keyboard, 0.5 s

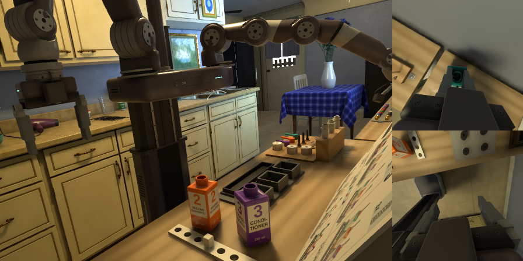R -290 107 499, 0 100 0, -69 1 -73, 94. L 714 228 793, 45 87 -19, -38 0 -93, 26. Base. Camera 347, -3 23 97, 99 11 0

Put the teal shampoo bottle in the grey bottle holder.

L> a7 r19 s1 q1 x6
